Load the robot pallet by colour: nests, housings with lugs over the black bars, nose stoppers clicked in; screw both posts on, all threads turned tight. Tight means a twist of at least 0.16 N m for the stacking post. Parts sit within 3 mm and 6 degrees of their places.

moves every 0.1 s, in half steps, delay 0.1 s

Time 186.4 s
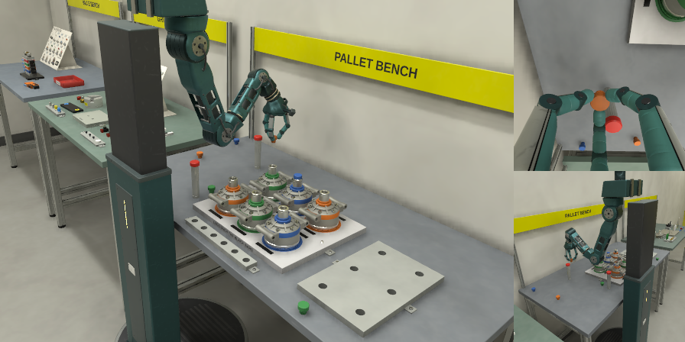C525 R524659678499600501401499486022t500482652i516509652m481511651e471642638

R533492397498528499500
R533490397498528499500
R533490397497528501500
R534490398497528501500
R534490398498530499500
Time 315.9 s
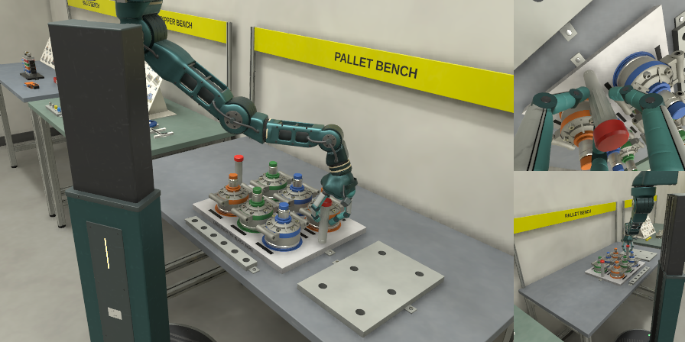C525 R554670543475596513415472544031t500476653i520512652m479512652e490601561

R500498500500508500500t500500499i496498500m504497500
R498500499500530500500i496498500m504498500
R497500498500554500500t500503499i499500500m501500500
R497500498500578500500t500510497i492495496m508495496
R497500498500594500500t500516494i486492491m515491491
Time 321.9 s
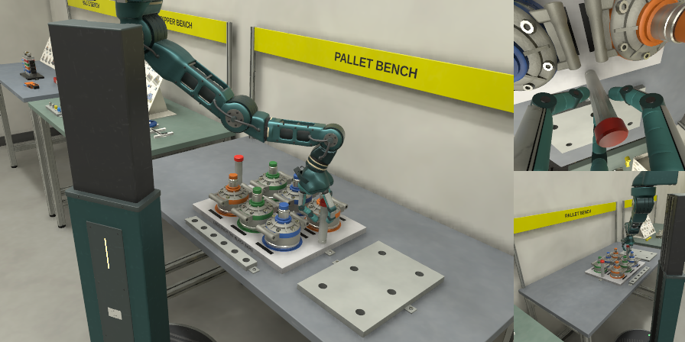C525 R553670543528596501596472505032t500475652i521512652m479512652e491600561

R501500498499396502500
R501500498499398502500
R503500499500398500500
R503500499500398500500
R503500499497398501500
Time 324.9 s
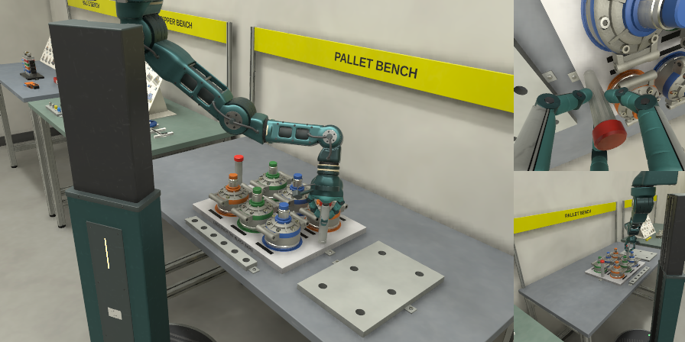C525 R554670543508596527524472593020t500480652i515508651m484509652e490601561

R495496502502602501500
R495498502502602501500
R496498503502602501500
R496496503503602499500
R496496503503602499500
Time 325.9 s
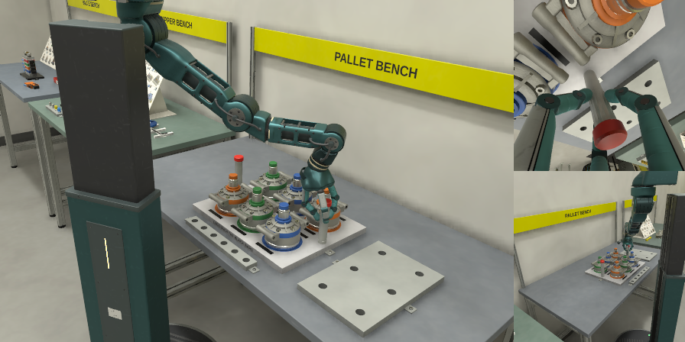C525 R554670543523596484579472445021t500480652i515509651m484509652e492599561

R498496503501602498500
R498498503501602498500
R501498503501604498500
R501498503501604498500
R499498502501602498500
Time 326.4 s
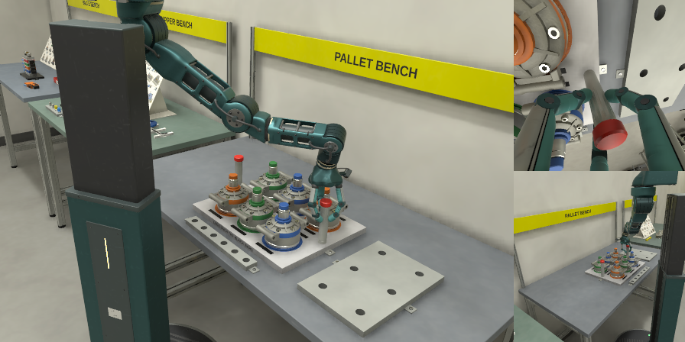C525 R554670543499596472500472404021t500480652i515509651m484509652e492599560

R499498502499602497500i483489490
R500498500499604497500
R500498500499604497500
R500498500499604497500
R500498500499600497500
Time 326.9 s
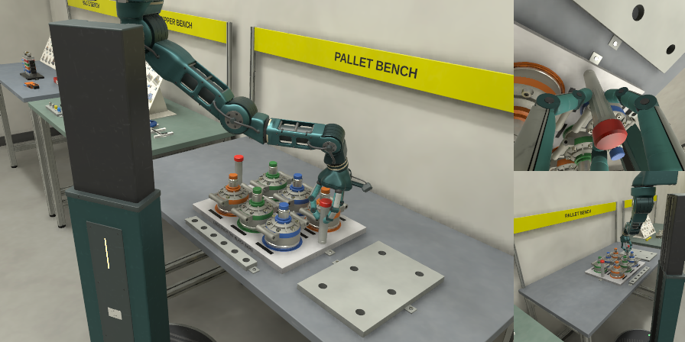C525 R554670542477596485421472446021t500479652i515509651m484509652e490601560

R500498500498586499500
R500498500498568499500i484489490m520488487
R502498501498540499500i484489490m520488487
Ri484489490m520488487
R501496503i484489490m520488487
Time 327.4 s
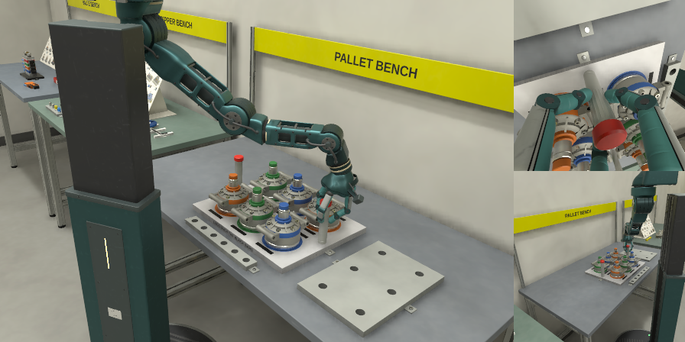C525 R554671542473596503404472510021t500480652i515509651m484509652e490601561

Ri484489490m520488487
Ri484489490m520488487
Rt500514494i488491493m516490491
R501496503500496500500t500505498i496497498m506497497
R502498505500490500500t500499500i501500500m499500500
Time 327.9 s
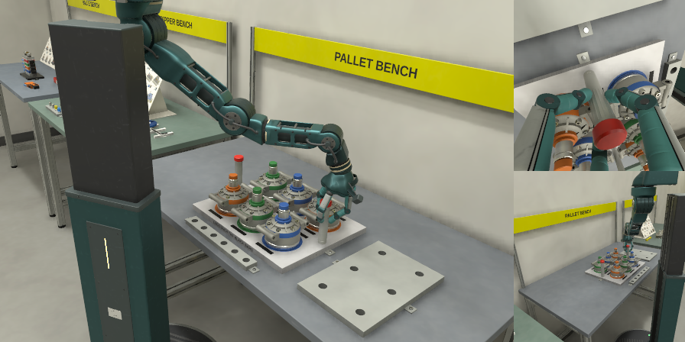C525 R554670542473596502404473509021t500479652i515509652m484509652e490602561

R502498505500468500500t500499500m499501500
R501498507500444500500t500498500i501501500m499501500
R500498504500420500500t500498500i501501500m498501500
R500498504502404501500t500497500i501501499m497501500
R500498504502400501500
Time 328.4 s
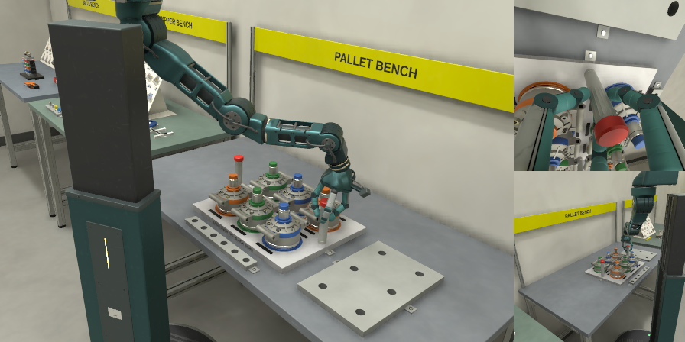C525 R554670543475596489411472463028t500476653i519511653m482510652e490602561

R499500502501398498500t500501500
R497500501501398498500i499499499
R496498503500398500500i498499499
R496498503499398502500
R496498500500398500500
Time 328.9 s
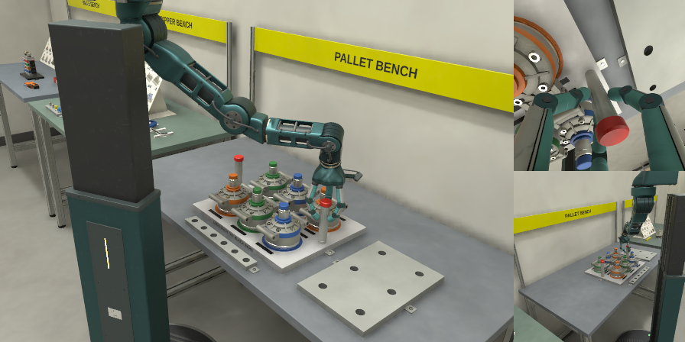C525 R554670543495596473479472406029t500477653i519511652m481511652e490601561

R496498500500396500500
R497500498499396502500
R497500498499398502500
R497498498500398500500
R498498499500398500500
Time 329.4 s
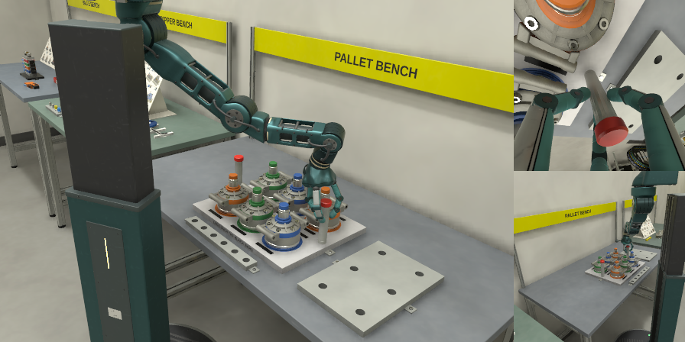C525 R554670543520596480566472430028t500477653i519511651m481511652e491600561

R499498497499398502500
R499498497499398502500
R499500497500398500500t500499500i502501501m499501500
R501500498500398500500
R501500498498398499500i503502501m498501500
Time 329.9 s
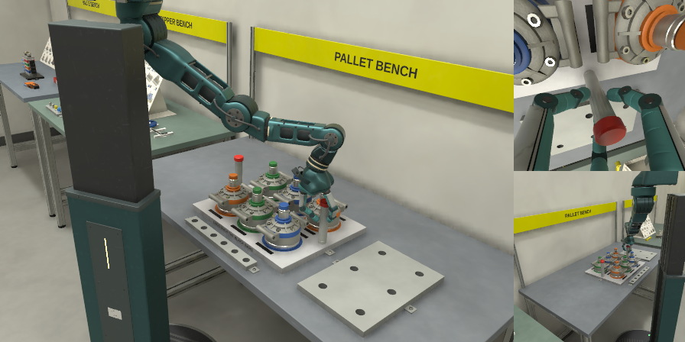C525 R554670543528596505595472514029t500476653i519511651m480512652e492599561

R501500498498398499500
R501500498497396501500
R504498497498396499500
R504500500500398500500
R503500499500398500500
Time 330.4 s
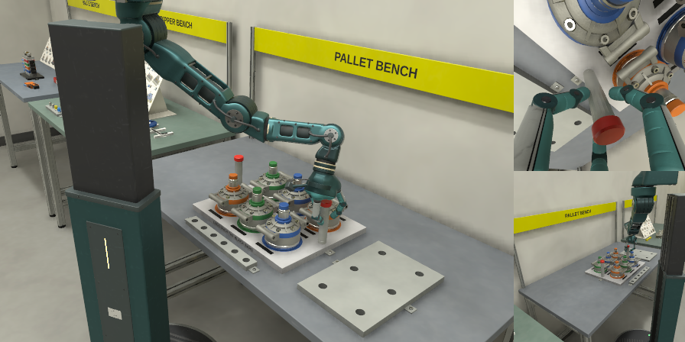C525 R554670543510596526534472590033t500476653i521512652m479512652e491600561

R504500500498398499500
R502500501498398499500
R503500504498398499500
R503500502500398500500
R502500501500400500500
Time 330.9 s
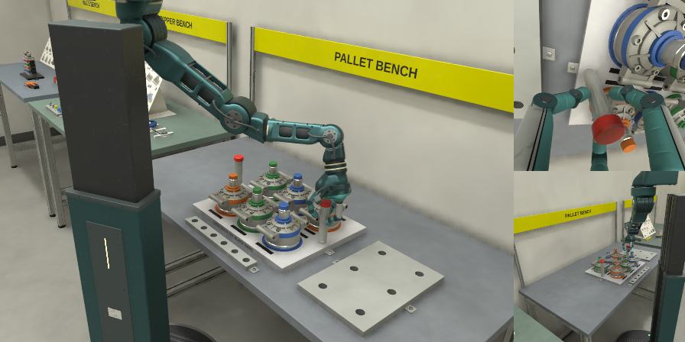C525 R554669543487596524453472584033t500476653i521512652m478512652e491601562

R502500501501414498500
R502500501499432497500
R500500500499462497500
R497500501500488500500
R498500499
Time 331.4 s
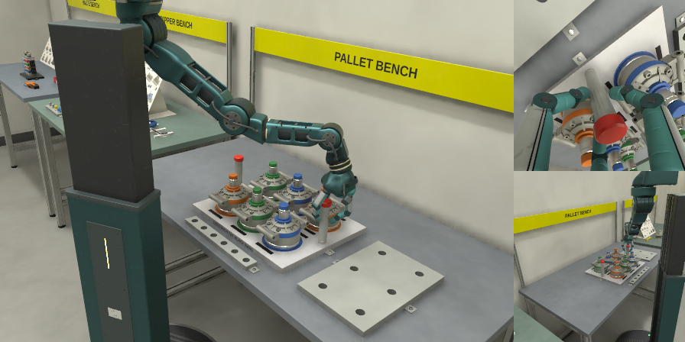C525 R554670543476596512414473542033t500475653i521512652m478512652e490602561

R501500498500500500500
R500500500
hold
hold
R498502499500504500500t500503500i498499500m502499500
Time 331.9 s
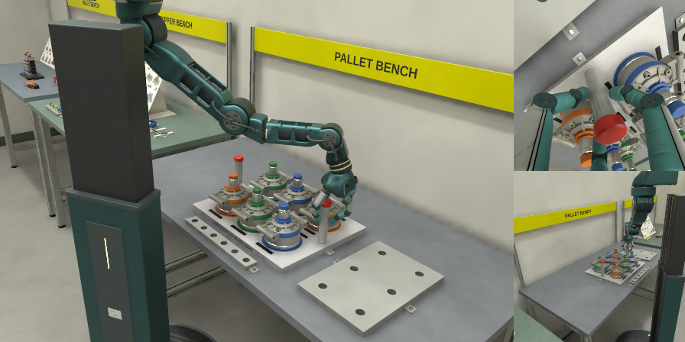C525 R554669543476596512414473542033t500475653i521512652m478512652e490602561

R497502498500508500500t500505500i496498500m504498500
Rt500505500
R498500499500508500500t500500499i496498500m504498500
R498502499500530500500t500500499i496498500m504498500
R497500498502556501500i496498500m504498500
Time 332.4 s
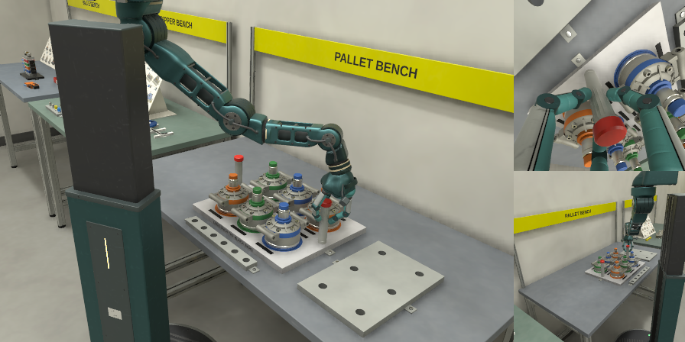C525 R554670542478596515420473553025t500478652i517510652m483510653e490602561

R497498498502578501500t500501500i499500500m501499500
R497500498500594500500t500508497i492495496m508495495
R497500498499600502500t500514494i486492491m516491490
R496500500499602502500t500518492i480489488m522487486
R496500500500602500500m521487487
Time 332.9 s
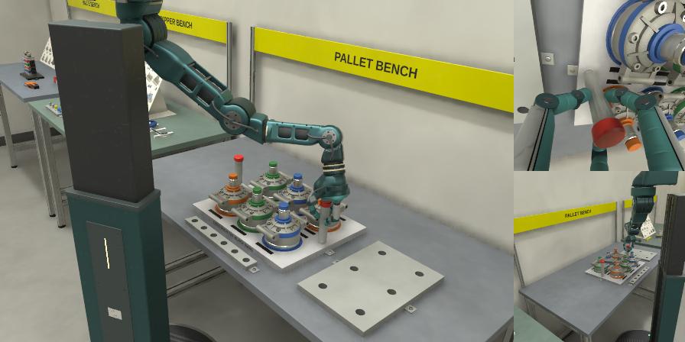C525 R554670543494596527479472594021t500479652i515508651m484509652e490601561

R496498500500602500500i482489489
R496498500502602501500
R496498500502602501500i483490489m521487487
R495498502502604501500
R495498502502602501500
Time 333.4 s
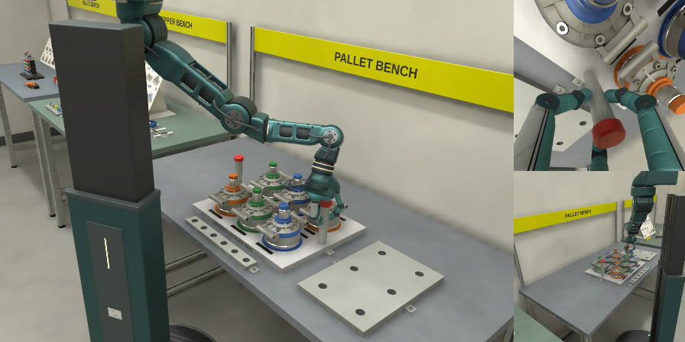C525 R554670543519596520564472571021t500480652i514508651m484509652e491601561

R495498502502602501500
R496498503502602501500
R495498504502602501500
R495498504503602499500m521487487
R495498504503602499500m521487487
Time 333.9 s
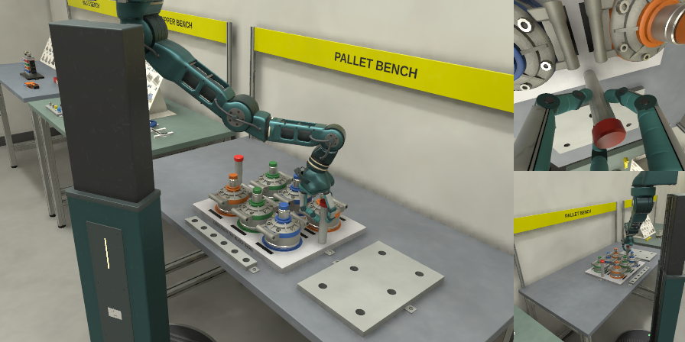C525 R554670543528596495595472488021t500480652i515508651m484509652e492599561

R495498504503604499500m521486487
R498498503503604499500i482489489m521486487
R498498503503602499500m521486487
R498498503501604498500m520486487
R498498503501604498500m520487487
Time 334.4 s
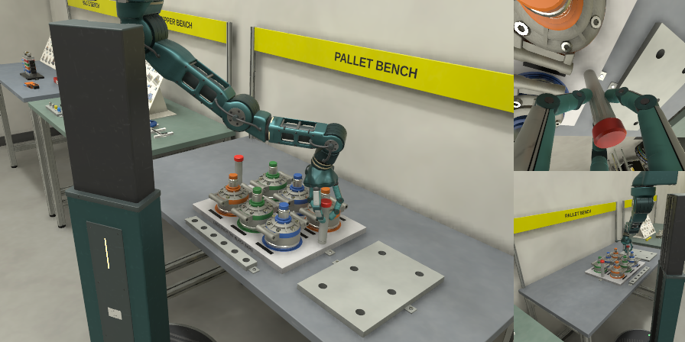C525 R554670543510596474536472411021t500480652i515509652m484509652e492599560

R500498504501602498500m520487487
R500498504501602498500m520487487
R501498503501604498500m520486487
R501498503501604498500m520487487
R499498502499604497500m520486487
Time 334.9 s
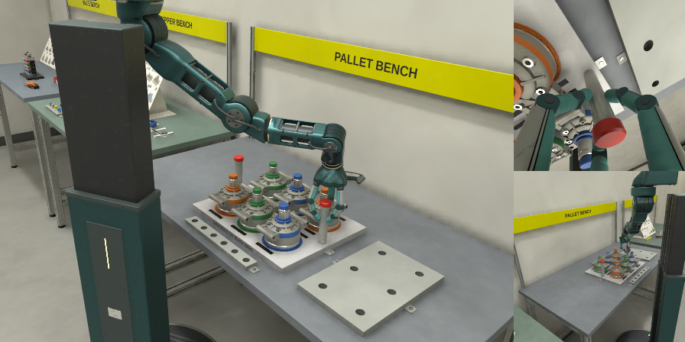C525 R554670542486596476455472415021t500480652i515509652m484509652e491599560

R499498502499602497500m520486487
R500498500499602497500m520487487
R500498500498600499500m520486487
R500498500498588499500m520486487
R502498501498568499500m519486487
